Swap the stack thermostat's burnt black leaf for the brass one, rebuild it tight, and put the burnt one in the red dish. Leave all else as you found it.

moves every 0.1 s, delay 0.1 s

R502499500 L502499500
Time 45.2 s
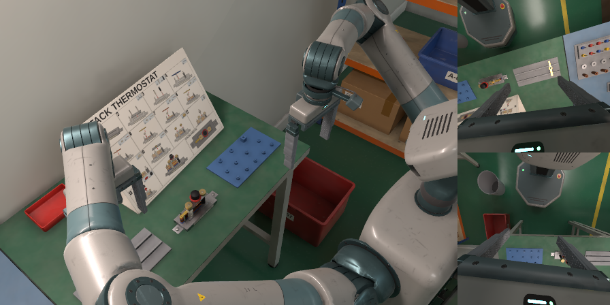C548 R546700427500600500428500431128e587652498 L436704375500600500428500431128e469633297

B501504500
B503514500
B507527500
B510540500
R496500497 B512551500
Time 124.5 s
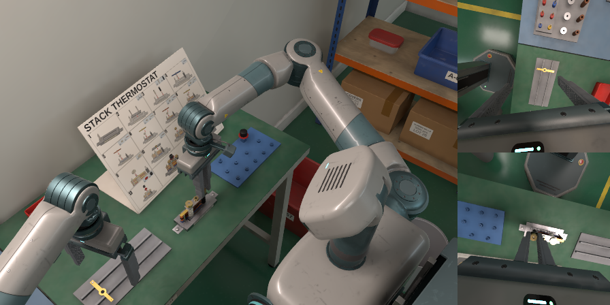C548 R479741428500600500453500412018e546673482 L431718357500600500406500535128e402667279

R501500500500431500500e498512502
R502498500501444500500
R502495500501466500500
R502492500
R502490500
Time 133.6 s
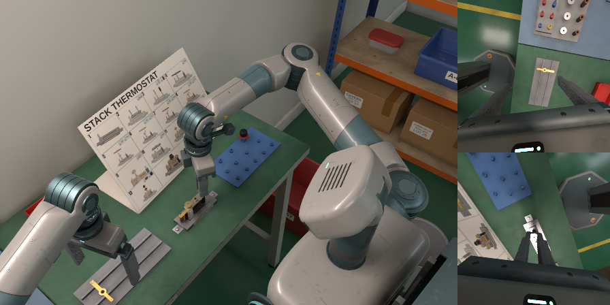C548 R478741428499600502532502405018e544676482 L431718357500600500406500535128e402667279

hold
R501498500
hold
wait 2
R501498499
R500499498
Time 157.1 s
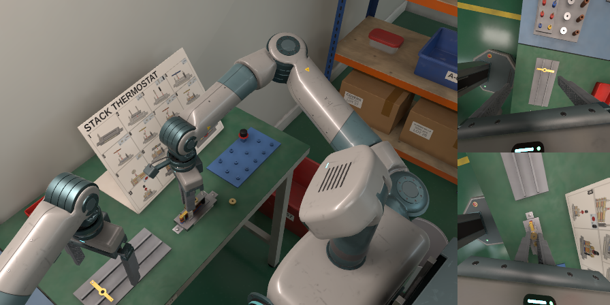C548 R469742417500600500444500583018e533662472 L431718357500600500406500535128e402667279

R502500499499428500500
R502500499499429500500e499517505
R501500499499430500500
R501499499499430500500
R501499499500431500500
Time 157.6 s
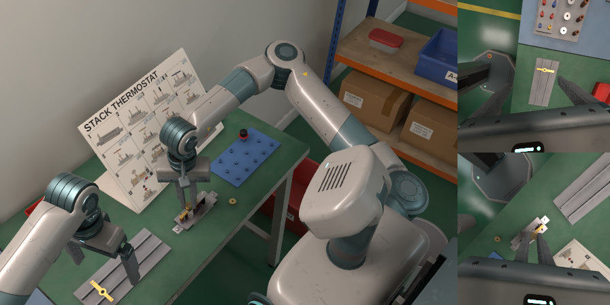C548 R469742417500600500402500479018e532670474 L431717357500600500406500535128e402667279

R502499499500431500500e498513502
R502500499500431500500
R502500500499431500500
R502500500499431500500
R502500500499431500500e498512501
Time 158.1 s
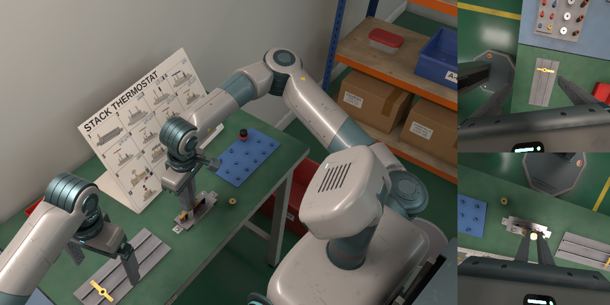C548 R469742417500600500469500405018e532676475 L431718357500600500406500535128e402667279

R502500500500431500500
R502500500500444500500
R502500500500466500500
R501500500500498500510
R501500500500531500500
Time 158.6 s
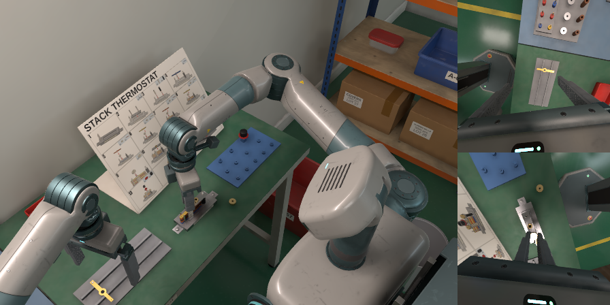C548 R469742417500600500536500407028e531679475 L431718357500600500406500535128e402667279

R501499500500555500500e501491499
R501498500500566500500
R501498500500568500500
R502499500500569500500
R502499500500569500500e502487498
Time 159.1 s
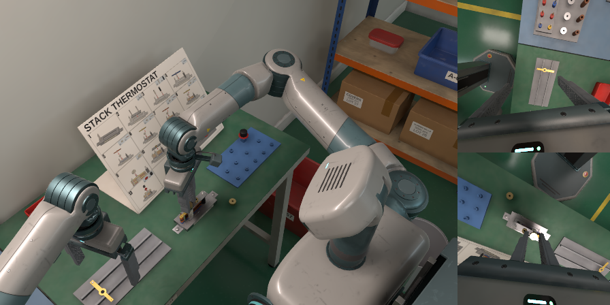C548 R469742417500600500448500415028e532675474 L431718357500600500406500535128e402667279

R502499500500569500500
R501499500500569500500
R501499499500569500500
R501499499500569500500e501487497
R501499500500570500500
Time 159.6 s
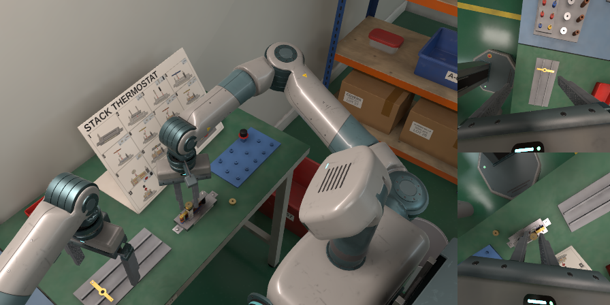C548 R469742417500600500400500503028e533669473 L431718357500600500406500535128e402667279

R501499500500571500500
R501499500500572500500e501484495
R501499500500572500500
R501499500501572500500
R502499500501572500500
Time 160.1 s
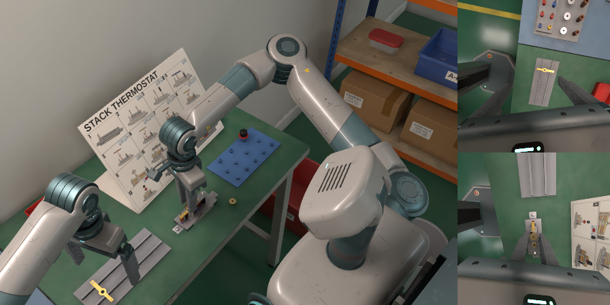C548 R469742417500600500457500590028e533661471 L431718357500600500406500535128e402667279

R502499500500572500500e501482493
R502499500500572500500
R501499500500572500500
R501499499500572500500
R501499500500572500500e500478489
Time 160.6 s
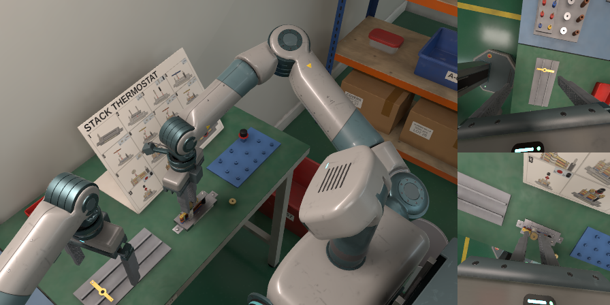C548 R469742417500600500551500586028e534655469 L431717357500600500406500535128e402667279

R502499500500573500500
R502499500501573500500
R501499500501572500500
R501499500500572500500
R501499500500568500500
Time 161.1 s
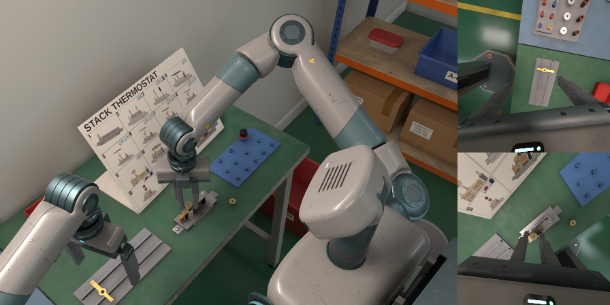C548 R469742417500600500598500482028e534642462 L431718357500600500406500535128e402667279

R502499500500548500500
hold
R501499500500508500500
hold
hold
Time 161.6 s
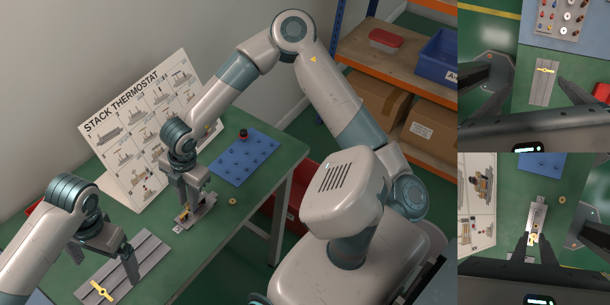C548 R469742417500600500582500443028e534638459 L431718357500600500406500535128e402667279

R501499500500475500482e499509506
R502499500500450500500
R502499500500433500500
R502499500499429500500
R501499500499428500500
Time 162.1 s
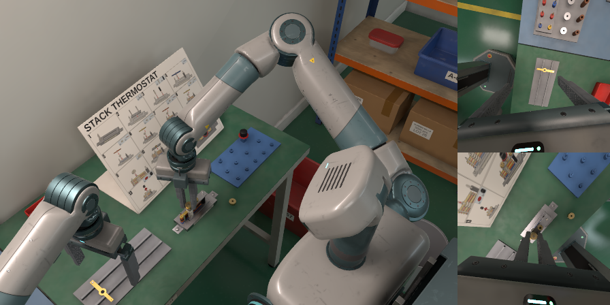C548 R469742417500600500600500496018e534643462 L431718357500600500406500535128e402667279

R501499500499428500500e499525514
R501499500500428501500
R501499499500428501500
R501499499500427501500
R501499500499427500500e499521509
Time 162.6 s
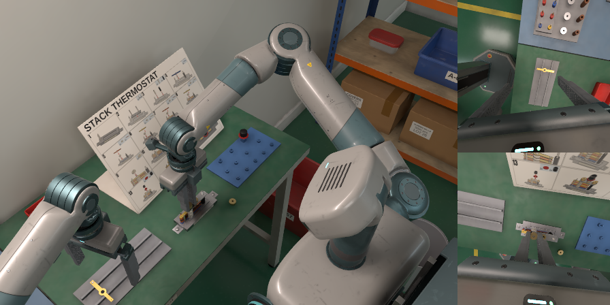C548 R470742417500600500539500592018e534655469 L431717357500600500406500535128e402667279

R501499500499427500500
R501499500499428500500
R501499499499428501500
R501499499499428501500e500518507
R501499499499429501500
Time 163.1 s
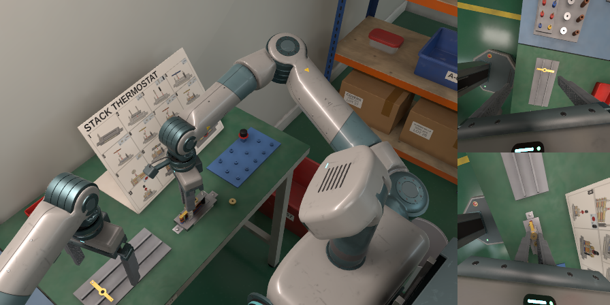C548 R469742417500600500444500583018e533662471 L431718357500600500406500535128e402667279

R501499499500430500500
R501499499500431500500
R501499499499431500500
R502499499499431500500e499516504
R502499499499431500500
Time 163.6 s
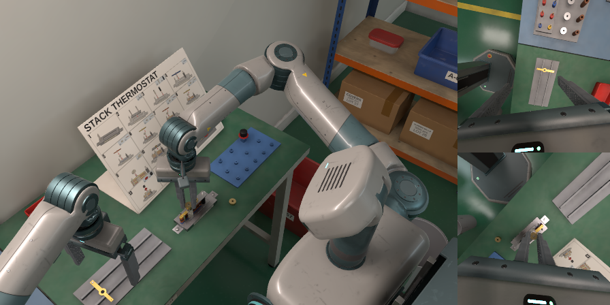C548 R469742417500600500402500481018e532671474 L431718357500600500406500535128e402667279

R502499499500431500500
R502499500500431500500e498513502
R501499500500431500500
R501499500500431500500
R501499500500431500500
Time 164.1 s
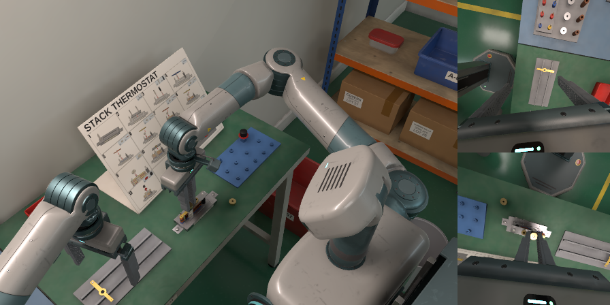C548 R469742417500600500467500405018e532676475 L431717357500600500406500535128e402667279

R502499500500431500500e498512501
R502500500499442500500
R502500500500464500500
R502500500500495500510
R502499499500528500500
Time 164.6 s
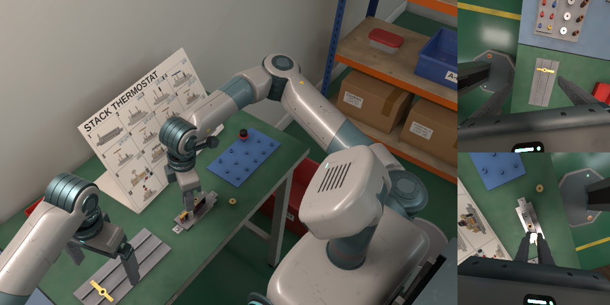C548 R469742417500600500537500407018e531680475 L431718357500600500406500535128e402667279

R501499499500552500500e501491499
R501499500500565500500
R501499500500568500500
R501499500500569500500
R501499500500569500500e502489499
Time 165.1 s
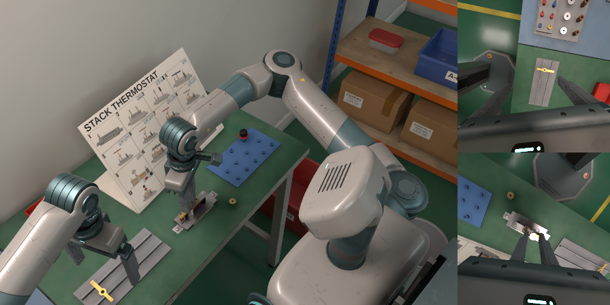C548 R469742417500600500450500414028e532675474 L431718357500600500406500535128e402667279

R501499500500569500500
R501499500500569500500
R501499500500569500500e501487497
R502499500500569500500
R502499500500569500500
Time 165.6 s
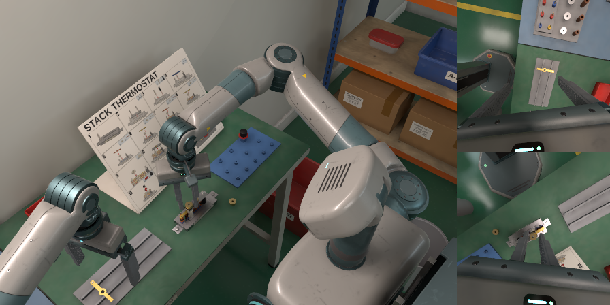C548 R469742417500600500400500501028e532669473 L431718357500600500406500535128e402667279

R502499500500569500500e501486496
R501499500500569500500
R501499500500570500500
R501499499500572500500e501483494
R501499500501572500500
